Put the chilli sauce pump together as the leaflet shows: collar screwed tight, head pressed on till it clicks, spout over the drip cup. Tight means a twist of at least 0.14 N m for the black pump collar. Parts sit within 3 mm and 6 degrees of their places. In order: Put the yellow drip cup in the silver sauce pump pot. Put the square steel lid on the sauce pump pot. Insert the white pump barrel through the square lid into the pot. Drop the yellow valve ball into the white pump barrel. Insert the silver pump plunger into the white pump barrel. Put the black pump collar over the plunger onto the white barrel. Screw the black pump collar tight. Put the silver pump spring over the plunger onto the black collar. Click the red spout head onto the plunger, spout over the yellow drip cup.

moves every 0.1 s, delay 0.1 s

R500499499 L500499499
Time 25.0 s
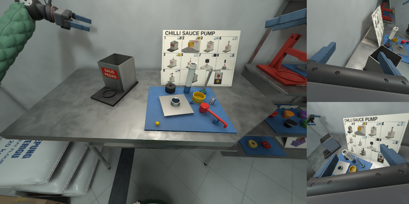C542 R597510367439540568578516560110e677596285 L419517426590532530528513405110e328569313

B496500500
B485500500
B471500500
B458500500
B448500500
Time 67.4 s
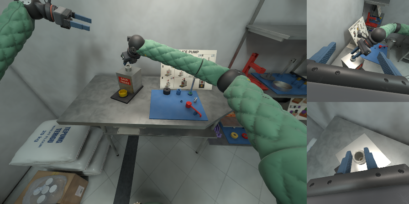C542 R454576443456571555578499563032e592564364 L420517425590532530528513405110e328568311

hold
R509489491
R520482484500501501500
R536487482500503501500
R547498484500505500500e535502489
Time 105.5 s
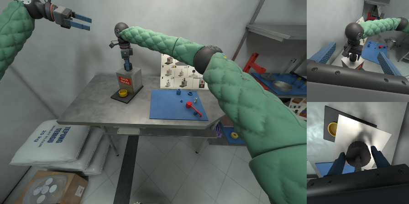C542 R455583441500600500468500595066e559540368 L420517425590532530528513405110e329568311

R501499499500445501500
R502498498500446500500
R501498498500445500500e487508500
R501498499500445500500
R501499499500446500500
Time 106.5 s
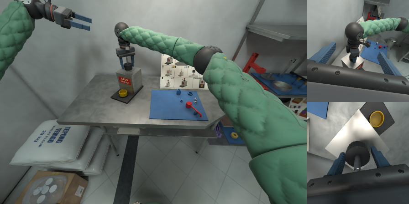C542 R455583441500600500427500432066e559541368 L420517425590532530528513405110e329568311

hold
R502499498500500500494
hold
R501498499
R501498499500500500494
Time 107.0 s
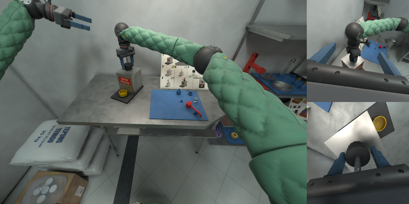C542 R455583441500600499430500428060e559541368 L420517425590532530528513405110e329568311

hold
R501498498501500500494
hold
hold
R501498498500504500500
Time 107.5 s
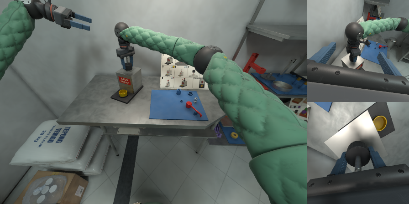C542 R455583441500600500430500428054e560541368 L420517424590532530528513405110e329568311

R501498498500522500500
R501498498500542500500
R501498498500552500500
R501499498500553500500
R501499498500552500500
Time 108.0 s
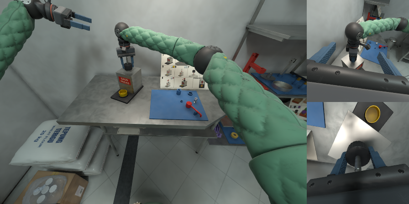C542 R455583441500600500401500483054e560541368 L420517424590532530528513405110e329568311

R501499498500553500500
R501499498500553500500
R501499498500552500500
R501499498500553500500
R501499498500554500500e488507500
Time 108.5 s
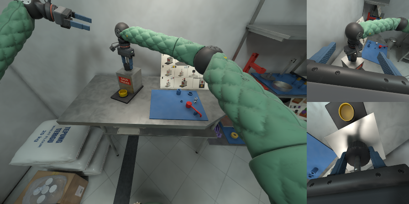C542 R455583441500600500432500574054e560541368 L420517424590532530528513405110e329568311

R501499498500553500500
R501499498500553500500
R501499498500553500500
R501499498500554500500
R501499498500553500500
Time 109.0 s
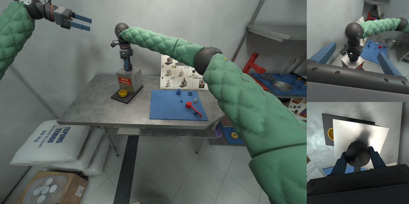C542 R455583441500600500526500597054e560542368 L420517424590532530528513405110e329568311

R501499498500552500500
R501499498500554500500
R501499498500553500500e487508500
R501499497500554500500
R501499497500551500500
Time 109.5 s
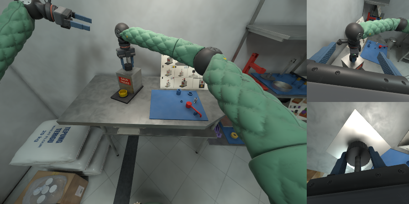C542 R455583441500600501595500532056e560542368 L420517424590532530528513405110e329568311

R500499498500533500500
hold
R501499499500504500500
hold
hold
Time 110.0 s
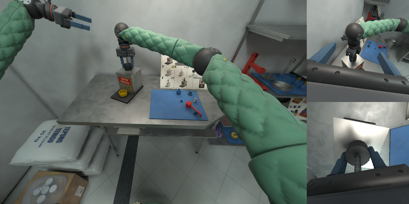C542 R455583441500600500600500495054e559542369 L420517425590532530528513405110e329568311

R501499499500502500518
hold
hold
hold
R501496498
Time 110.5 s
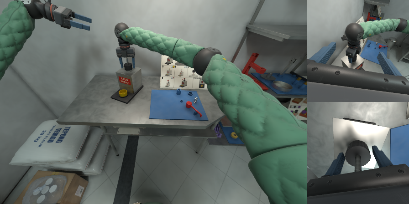C542 R455583441501600500600499494072e559542368 L420517425590532530528513405110e329568311

R502484498
R505472496501500500497
R518473488504499500500
R533483479506498500497
R544500475508498500500
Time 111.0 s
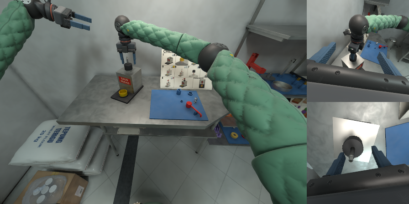C542 R462574436501600506600500495067e571538368 L420517424590532530528513405110e329568311

R546512474509498500500
R547518473509498500500
R545518474508498500495
R546518474509498499500
R546517475509498499497
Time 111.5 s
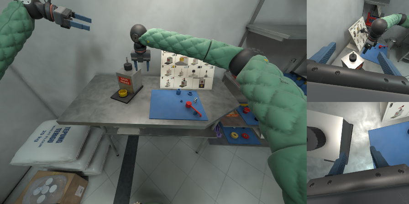C542 R486582423500597523600500498062e602542362 L420517425590532530528513405110e328568311

R549517475509498500500
R548517477508498500500
R550518478509498500500
R548517479509498500495
R548516480509498500500
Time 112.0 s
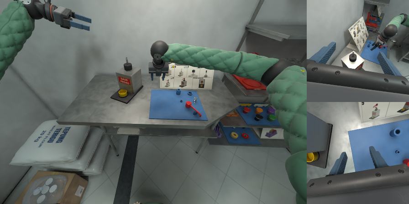C542 R512592412499592540600500502054e632548349 L420517425590532530528513405110e328568311

R548516481509498500497
R550516482509498500500
R550516483509498500500
R550515484509499501500e543510459
R552516484509499501495
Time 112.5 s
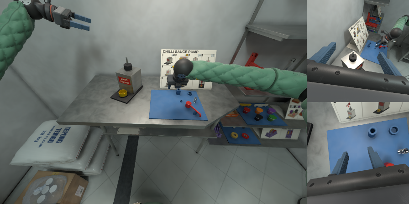C542 R538601403497583555600500506051e658555328 L419517425590532530528513405110e328568311

R552515486509498500500
R551516487509498500500
R551515488509498501497e536508447
R549514489509498501496e533505447
R540510491507499501500e523504458
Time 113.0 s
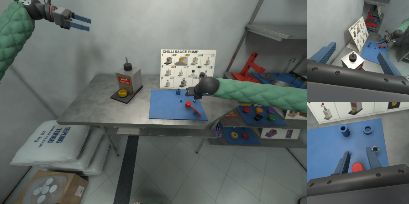C542 R565610397494573568600500509042e679559299 L419517425590532530528513405110e327569312

R530509493505499500500e515503470
R517504496503499500500
hold
hold
hold
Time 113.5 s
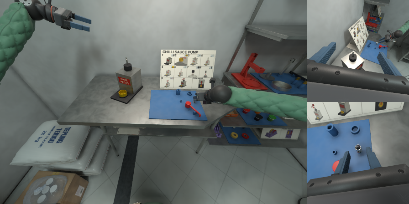C542 R573613395493569572599500510042e684560290 L419517426590532530528513405110e327569312

R500507506
R499515512
R499518513
R499517512
R499516509
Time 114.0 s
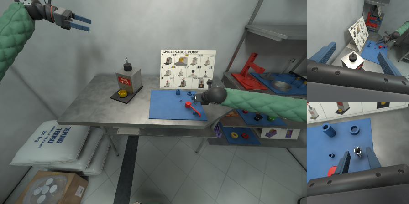C542 R572621401493570571599500510042e681564294 L419517426590532530528513405110e327569312

R500512507
R500506503
hold
hold
hold
R501499499501500500460
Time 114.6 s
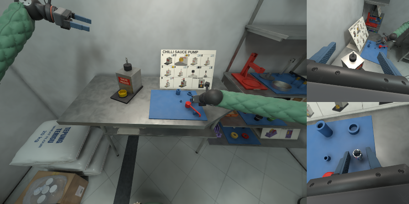C542 R572624403493569572599500510042e681566295 L419517425590532530528513405110e327569312

R501499500501500500460
R501499499500500500460
R500498499500500500470
hold
hold
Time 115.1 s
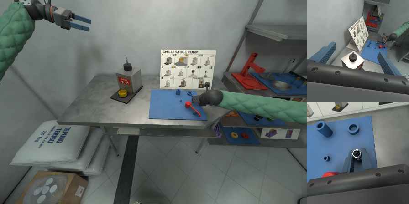C542 R572624403493569572599500510018e680566295 L419517425590532530528513405110e327569312

R501497499
R501486499e499493504
R501474499
R500467499
R497464500
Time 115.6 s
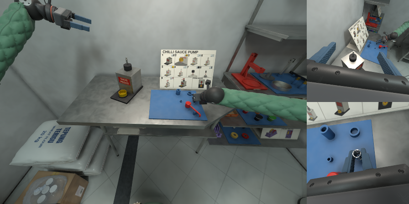C542 R572617403493569572599500510018e681562294 L419517425590532530528513405110e327569312

R487459505500498500500e492486517
R475459510500496500500e487485527
R463464515500495500500e479488538
R456472518500493500500
R452475520500492500500
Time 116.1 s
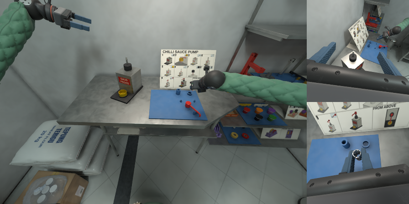C542 R559598408489569571599499516018e674555308 L419517426590532530528513405110e327569312

R450477519500492500500e469495544
R451478517500493501500e467494542
R450477516501492501500e466491540
R450477516501492500500
R451477515500492500500
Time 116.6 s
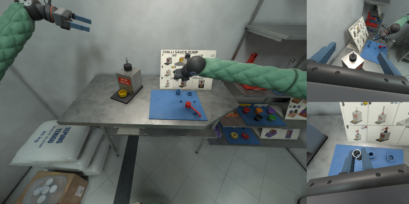C542 R532585418478569569595500531018e657549329 L419517425590532530528513405110e328568312

R450476514500492501500e461493535
R449476513500492501500e460491534
R451477511501493500500e460490531 Le504502505
R450476511501493500500e458489530
R450476510500492500500
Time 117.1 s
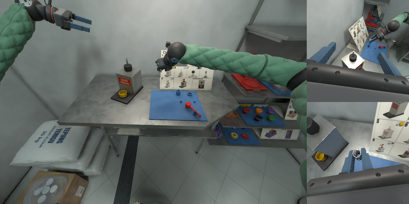C542 R504575426469569565590499544018e637544346 L419518425590532530528513405110e328569311

R450474510500492500500
R450475508501492501500
R450475507501493501500e456489522
R449475507500493501500
R452476506500493500500
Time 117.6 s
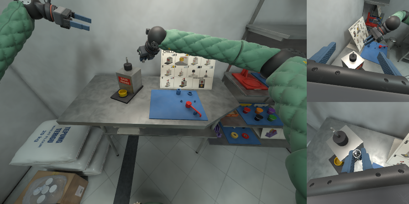C542 R476562431460569560583500556018e615536357 L420517425590532530528513405110e328568311

R461482504501494500500
R471488503501495500500
R486494501
hold
R502498498500500501500
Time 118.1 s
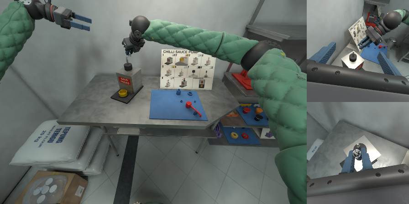C542 R461555434455569556578499563018e605534361 L420517425590532530528513405110e329568311

hold
hold
hold
R494499507
R488499515
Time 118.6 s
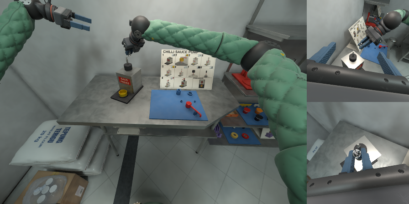C542 R460555434455569556578500563018e603534362 L420517425590532530528513405110e328568311

R485500518
R486500517
R491503511
R496507505e487506504
R499509501
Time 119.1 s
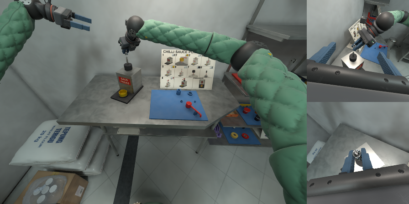C542 R454557443455569556578500563018e595536364 L420517425590532530528513405110e329568311

R501508499
R501509499
R501509499
R501509499
R501511499
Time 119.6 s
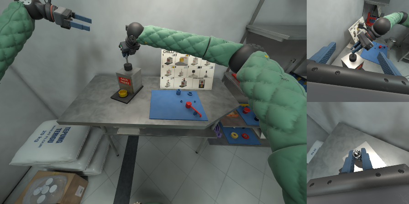C542 R453563443455569556578500563018e595539364 L420517425590532530528513405110e328568311

R501515498
R501519498
R501516499
R501511499
R501505498
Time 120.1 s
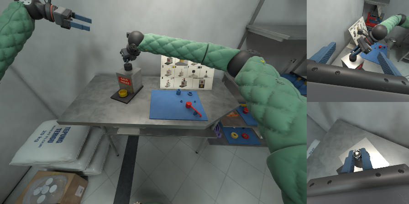C542 R453572443454569556578500563018e595544364 L420517425590532530528513405110e328568311

hold
hold
hold
R501498499500500500517
hold
hold
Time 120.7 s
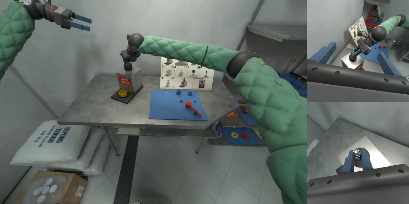C542 R453573443455569556578500563035e595544364 L420517425590532530528513405110e328568311

hold
R503497497
R509491490
R518485482e514495496
R532489476500499500503e529497491
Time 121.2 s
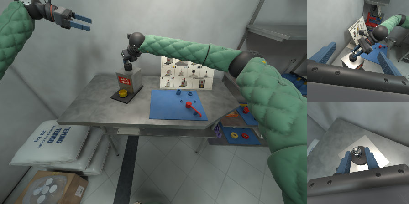C542 R457571439455569556578500563035e600542363 L420518425590532530528513405110e329568311

R542499473500497500505e539506487
R547510474500497500500e543511484
R547516476499497500500
R547520476499497500500
R546520476500496500504
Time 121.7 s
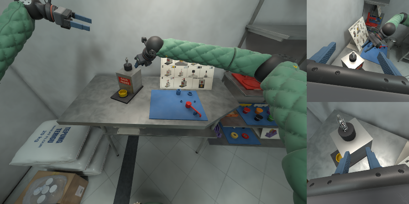C542 R480576426452569554574500567040e625546353 L420517425590532530528513405110e328568311

R547520476500496500500e542514475
R548520475499497500503
R548518475499497500500
R547519476500497500500
R547519476500497500500e537509467
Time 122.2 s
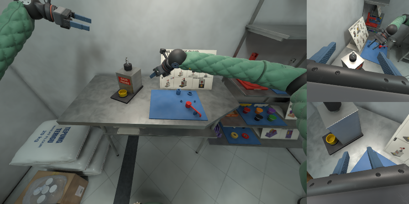C542 R505587414449569551570500571047e650553336 L419517425590532530528513405110e328568311

R547519475499496499505
R547519475499496499500
R547519475499497500500
R547518475500497500500e532506459
R547519474500497500504e531502457
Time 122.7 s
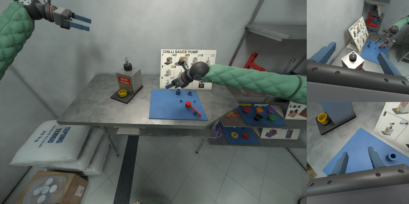C542 R530597401446570547566499575052e670556313 L419517425590532530528513405110e328569311

R546519474500497500500
R547519474499496500500
R545517475499496500500
R543517476500497500504
R537515480500498500500
